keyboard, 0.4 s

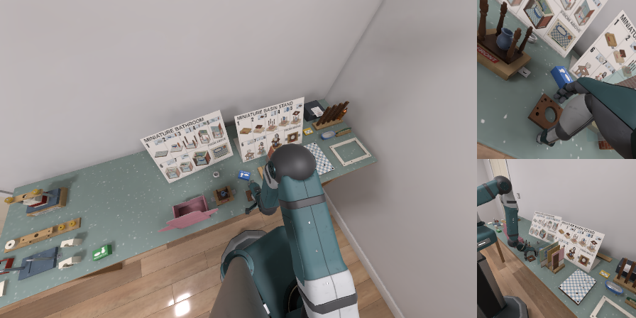R 83 886 240, 0 100 0, -23 0 97, 76, tips 15 1 125, 24 92 126, 6 92 125. Base. Head 61 62. Camera 900, 0 89 46, 100 0 0

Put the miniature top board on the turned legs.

> f1 s1 x11 thumb 0 5 0 index 0 -7 0 middle 0 -7 0
